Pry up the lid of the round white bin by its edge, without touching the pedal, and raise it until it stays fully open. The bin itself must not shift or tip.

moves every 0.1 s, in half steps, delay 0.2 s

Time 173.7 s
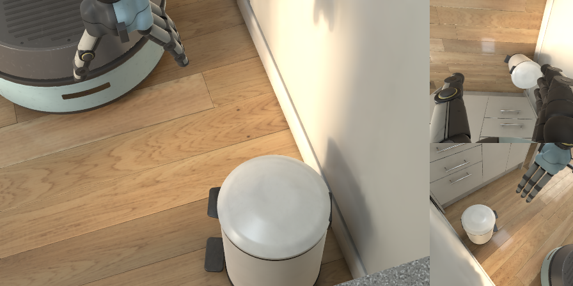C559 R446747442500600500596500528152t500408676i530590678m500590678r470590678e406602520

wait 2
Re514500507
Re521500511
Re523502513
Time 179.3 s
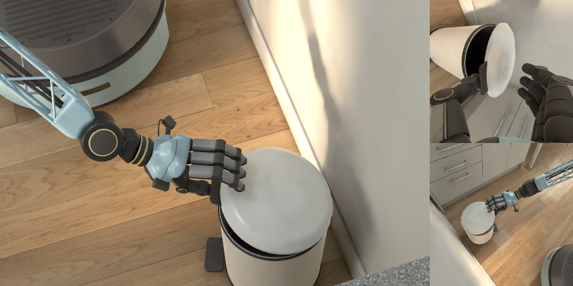C559 R485818417582557492556418495081t500447676i530551678m500551678r470551678e359697466

R548404497499500484500e492476502
R554406495499500482500e494486502
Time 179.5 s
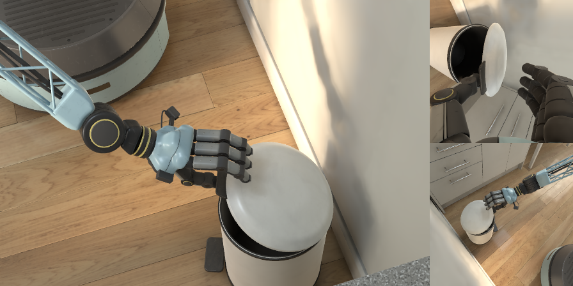C559 R489808417584554492554416495081t500446676i530551678m500551678r470551678e358692467

R562414495497500480500e498506500
R568422494497500478500
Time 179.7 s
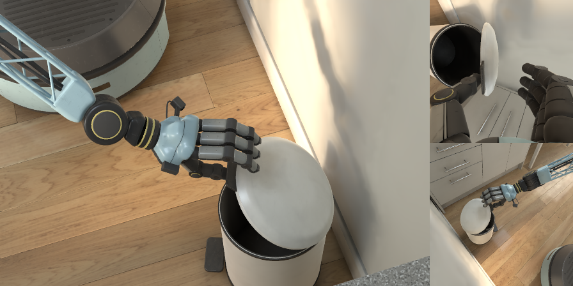C559 R495795416587548492548412495081t500446676i530551678m500551678r470551678e358688467

R578428494499500478500
R586434495499500480500t500503501
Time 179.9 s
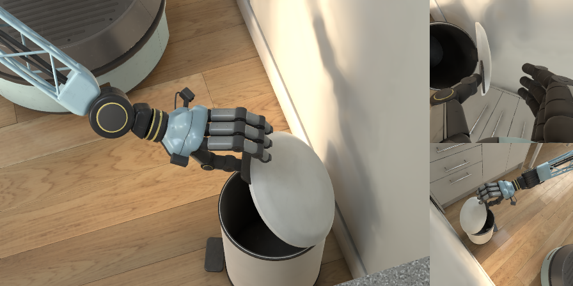C559 R502786416590542492542409496081t500446676i530551678m500551678r470551678e358690467

R592446495497500482500
R595454493497500484500
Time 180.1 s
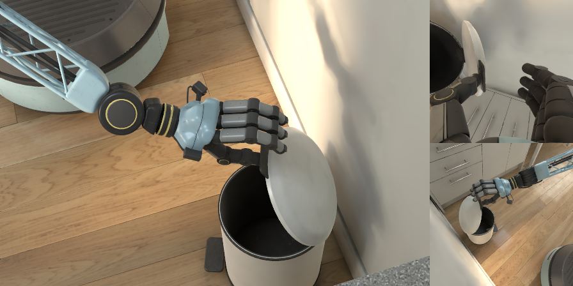C559 R510779415593535492535406496081t500447676i530551678m500551678r470551678e361693466

R587468493499500488500t500502500e562532499
R578478494500502492500e566518502
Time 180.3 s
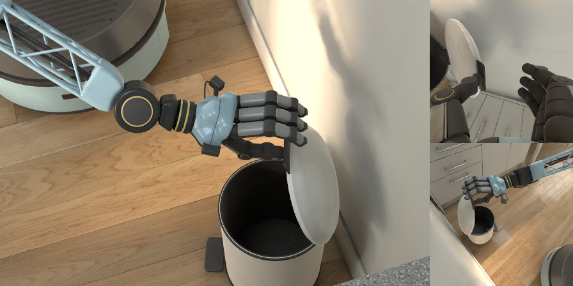C559 R518774415595531492531405497080t500447676i530551678m500551678r470551678e364694466

R568488496500502494500
R558490497t500500499
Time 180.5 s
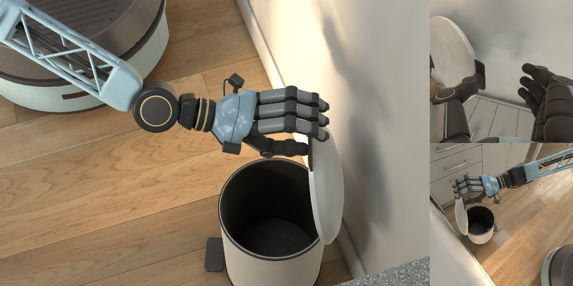C559 R529770414596526492526404498079t500448676i530551678m500551678r470551678e374697466

R546498497
R538496498t500499500
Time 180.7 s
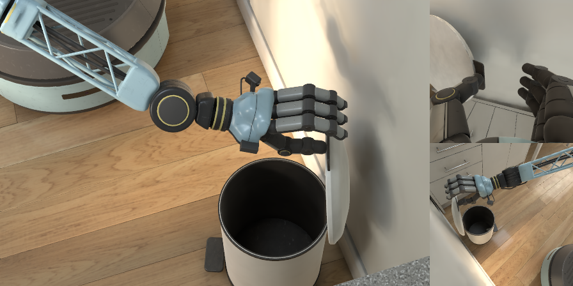C559 R536769413597525492525403497078t500449676i530551678m500551678r470551678e380698467

R530498498t500499500
R524500497t500499500
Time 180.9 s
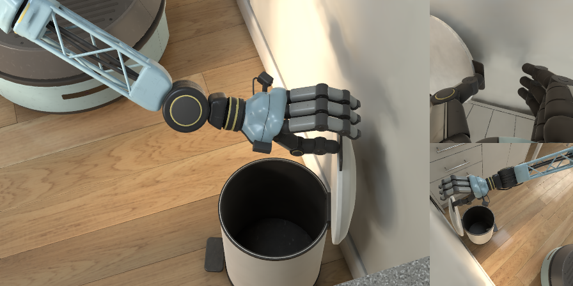C559 R541768413597525492524403497078t500449676i530551678m500551678r470551678e384699467

R514500499t500499500
hold
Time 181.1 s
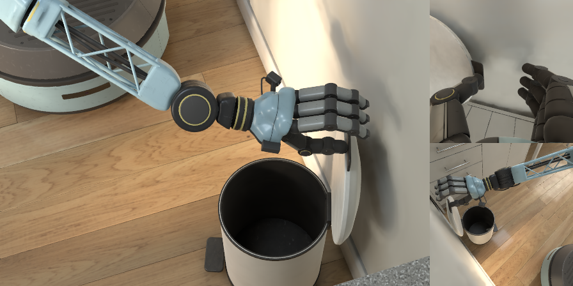C559 R544768412597525492524403497079t500448676i530551678m500551678r470551678e387699468

R500498500
hold
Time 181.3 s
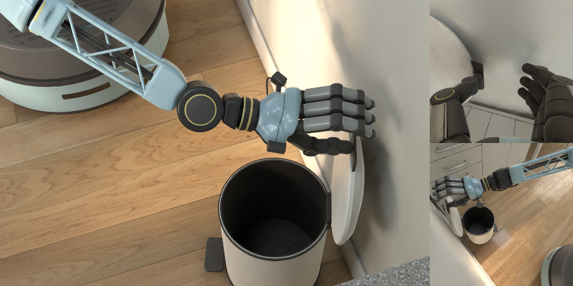C559 R545768412597525491524403497079t500448676i530551678m500551678r470551678e388699468

R496498502t500498500i500501500m500501500r500501500
R476492503t500494500i500505500m500505500r500505500
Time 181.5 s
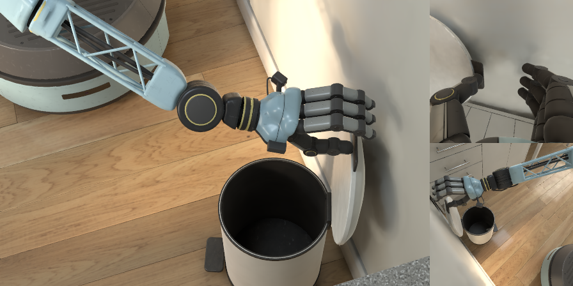C559 R545768412597524491524403497079t500448676i530551678m500551678r470551678e388699468

R450482503t500491500i500508500m500508500r500508500
R424466504t500491500i500509500m500509500r500509500
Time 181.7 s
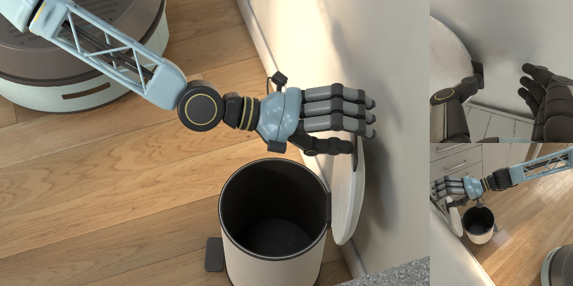C559 R545768413597524491524403497080t500447676i530551678m500551678r470551678e385699468

R412450505
R409434507e406436499
